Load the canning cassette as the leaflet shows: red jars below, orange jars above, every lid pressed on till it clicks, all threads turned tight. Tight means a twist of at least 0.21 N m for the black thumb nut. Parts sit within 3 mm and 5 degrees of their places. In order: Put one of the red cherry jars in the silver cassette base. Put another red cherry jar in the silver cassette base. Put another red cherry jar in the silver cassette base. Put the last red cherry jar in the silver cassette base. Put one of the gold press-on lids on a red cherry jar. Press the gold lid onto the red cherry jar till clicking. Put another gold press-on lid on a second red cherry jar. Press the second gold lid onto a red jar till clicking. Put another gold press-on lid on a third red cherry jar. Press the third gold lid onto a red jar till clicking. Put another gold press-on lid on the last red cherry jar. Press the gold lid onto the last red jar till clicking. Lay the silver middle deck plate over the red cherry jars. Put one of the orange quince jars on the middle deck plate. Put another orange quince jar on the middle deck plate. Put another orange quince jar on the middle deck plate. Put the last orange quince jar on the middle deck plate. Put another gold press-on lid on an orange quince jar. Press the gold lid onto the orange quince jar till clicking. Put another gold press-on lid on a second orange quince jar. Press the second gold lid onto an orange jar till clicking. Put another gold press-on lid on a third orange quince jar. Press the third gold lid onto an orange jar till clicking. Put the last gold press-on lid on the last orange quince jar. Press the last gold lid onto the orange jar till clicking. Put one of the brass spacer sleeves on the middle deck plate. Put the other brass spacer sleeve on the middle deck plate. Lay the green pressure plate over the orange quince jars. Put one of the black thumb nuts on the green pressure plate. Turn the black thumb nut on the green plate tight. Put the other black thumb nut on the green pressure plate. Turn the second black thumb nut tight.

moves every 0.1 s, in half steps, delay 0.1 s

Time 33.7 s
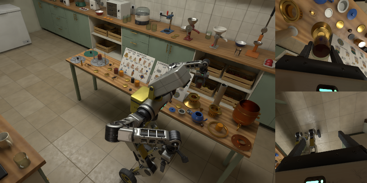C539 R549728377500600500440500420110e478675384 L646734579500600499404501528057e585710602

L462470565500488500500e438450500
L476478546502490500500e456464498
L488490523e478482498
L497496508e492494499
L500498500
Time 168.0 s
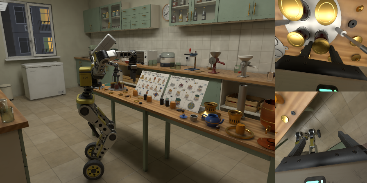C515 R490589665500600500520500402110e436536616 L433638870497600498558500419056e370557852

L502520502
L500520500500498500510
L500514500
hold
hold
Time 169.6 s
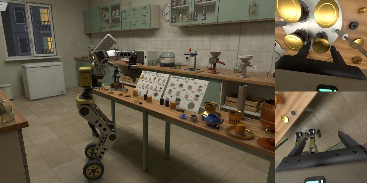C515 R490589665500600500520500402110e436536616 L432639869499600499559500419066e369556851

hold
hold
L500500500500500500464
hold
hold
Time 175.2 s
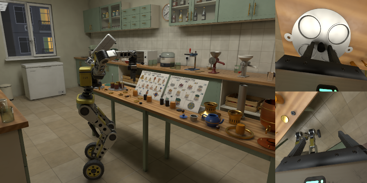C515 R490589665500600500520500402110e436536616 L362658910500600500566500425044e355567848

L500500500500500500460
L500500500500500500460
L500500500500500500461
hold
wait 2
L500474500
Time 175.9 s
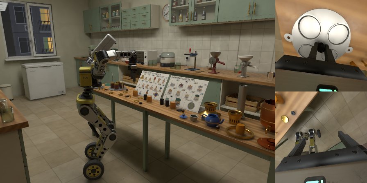C515 R490589665500600500520500402110e436536616 L363658910500600500566500425023e355567848

L500446500
L502418496e477462477
L507400489e475454473
L518394480e476446467
L528400468
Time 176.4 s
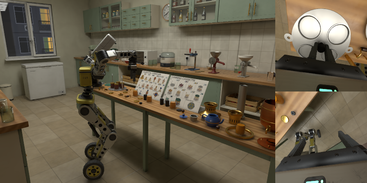C515 R490589665500600500520500402110e436536616 L364640908500600500566500424023e350556842

L541412455
L548420444
L555430437
L561436434
L569442437
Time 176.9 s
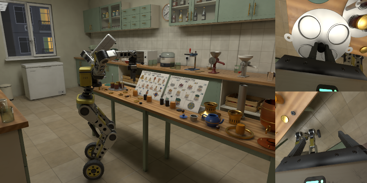C515 R490589665500600500520500402110e436536616 L376618895500600500566500424023e347541831

L575448441
L584456447
L591462455
L598472464e528488517
L601480472
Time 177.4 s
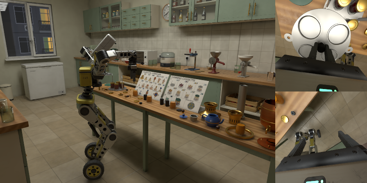C515 R490589665500600500520500402110e436536616 L397607881499600500566500425023e352534829

L602490478
L599496482
L579504486
L553508492
L526506497
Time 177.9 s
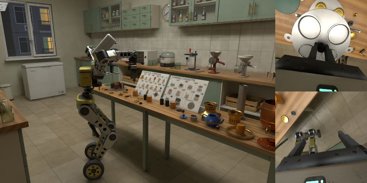C515 R490589665500600500520500402110e436536616 L421606876499600500566500424023e363534838

hold
hold
hold
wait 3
L518498514
L536500532
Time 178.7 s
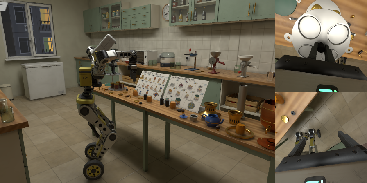C515 R490589665500600500520500402110e436536616 L423607876500600500566500424023e365535839

L547504541
L545504539
L529506525
L513510510
L504512502
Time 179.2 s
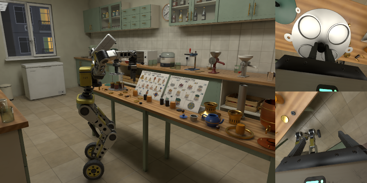C515 R490589665500600500520500402110e436536616 L433609884500600499566500424023e374540846

L500512500
L500508500
hold
hold
hold
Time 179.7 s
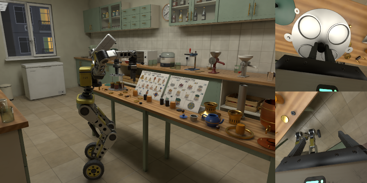C515 R490589665500600500520500402110e436536616 L434611884500600500566500424023e374541847

L498516498
L500536498
L500552498
L500558500
L498560500
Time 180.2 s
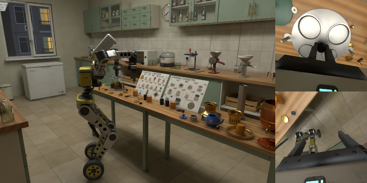C515 R490589665500600500520500402110e436536616 L433622884500600500566500424023e375545849

L500558500
L500550498
L500540498
L500528500
L500522500500500500513
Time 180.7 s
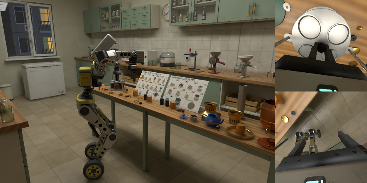C515 R490589665500600500520500402110e436536616 L433635884500600499566500425023e377550851

L500512500
hold
hold
hold
hold
Le492508501
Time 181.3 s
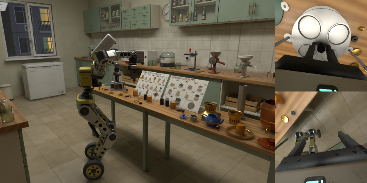C515 R490589665500600500520500402110e436536616 L433637884500600500566500424036e377551852

Le484522504
Le481532506
Le481536506
Le482534504
Le486532504
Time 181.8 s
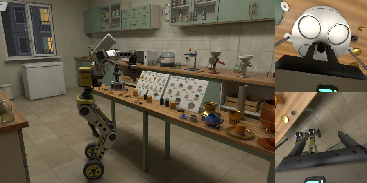C515 R490589665500600500520500402110e436536616 L433637884500600500565500424036e373558853

Le488530503
Le490528503
Le492526503
Le490524501
Le492522501
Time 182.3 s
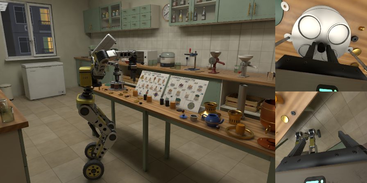C515 R490589665500600500520500402110e436536616 L433637884500600500566500424036e370566854

Le494520501
Le494522501
hold
Le496516500
Le498522502
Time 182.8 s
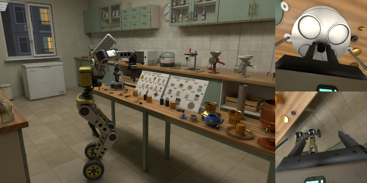C515 R490589665500600500520500402110e436536616 L433637884500600500566500424036e369571854

Le494524501
hold
hold
hold
L502476500
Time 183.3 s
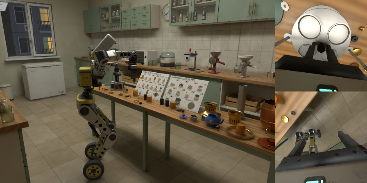C515 R490589665500600500520500402110e436536616 L433637884500600500566500425036e368574854

L502448500
L500420498
L501404492500500500535
L511404473e509508505
L520416451
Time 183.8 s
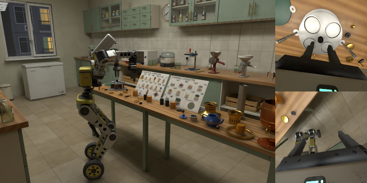C515 R490589665500600500520500402110e436536616 L434616882500600500566500425072e369574854

L530444428
L533474409
L538496401
L540506398
L542512400
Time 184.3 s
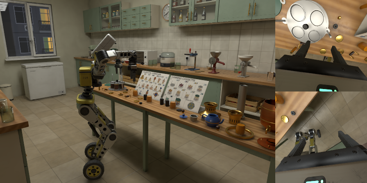C515 R490589665500600500520500402110e436536616 L443609859500600500566500425071e374574856

L545516402
L551520405
L555524409
L558530412
L558532416
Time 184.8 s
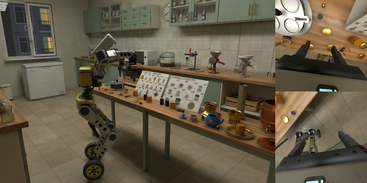C515 R490589665500600500520500402110e436536616 L457615834500600500566500424071e391577858

L563536418e590512495
L565538422e593508489
L565538424e594512481
L566540428
L568542427
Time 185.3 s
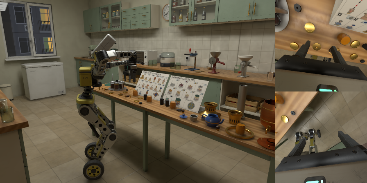C515 R490589665500600500520500402110e436536616 L474625813500600500566500425071e416581854

L570544429
L568544431
L565542438
L555534451
L538524465
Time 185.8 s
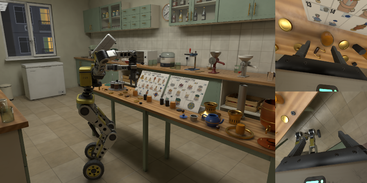C515 R490589665500600500520500402110e436536616 L491636796499600500566500424071e437587843

L520512481
hold
hold
hold
hold
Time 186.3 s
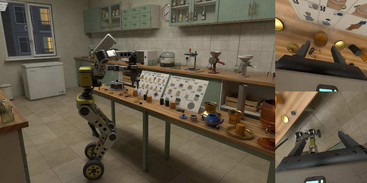C515 R490589665500600500520500402110e436536616 L493637793500600500566500424071e439588841

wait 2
L500520502
L498540504
L498556504
L498560502
L498552500
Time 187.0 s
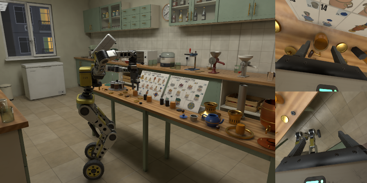C515 R490589665500600500520500402110e436536616 L493646794500600500566500425071e438592840

L500538500
L502520500
L500506500
hold
L500498500500500500460
